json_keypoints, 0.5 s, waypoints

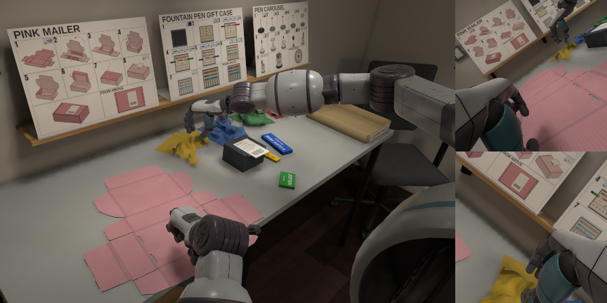R 969 -294 103, 25 3 -97, 95 19 25, 30, tips 21 33 153, 30 83 155, 6 84 155. L 600 79 69, 27 -6 -96, -95 16 -27, 29, tips 24 -24 134, 25 -92 135, 8 -54 93. Base. Camera 109 525 763, 55 -65 -52, -72 -69 10
{"right": {"points": [939.0, -297.7, 218.8, 945.5, -298.7, 96.4, 993.1, -289.3, 109.2], "thumb": [21.4, 33.0, 153.5], "index": [30.1, 83.3, 154.8], "middle": [6.0, 83.7, 154.9]}, "left": {"points": [567.5, 86.3, 184.6, 576.4, 83.3, 62.5, 622.8, 75.4, 75.9], "thumb": [24.0, -24.0, 133.5], "index": [24.6, -92.1, 135.4], "middle": [8.5, -54.4, 93.3]}, "base": [0.0, 0.0, 0.000]}

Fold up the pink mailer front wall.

{"right": {"points": [878.3, -233.6, 235.7, 881.8, -233.8, 113.1, 922.4, -206.4, 124.6], "thumb": [21.2, 32.9, 153.8], "index": [30.1, 83.1, 154.8], "middle": [5.8, 83.8, 154.1]}, "left": {"points": [508.9, 75.9, 164.0, 527.3, 72.4, 43.0, 572.5, 64.8, 59.9], "thumb": [24.4, -23.9, 133.5], "index": [24.6, -92.1, 135.5], "middle": [8.5, -54.5, 93.8]}, "base": [-0.1, 0.0, 0.000]}
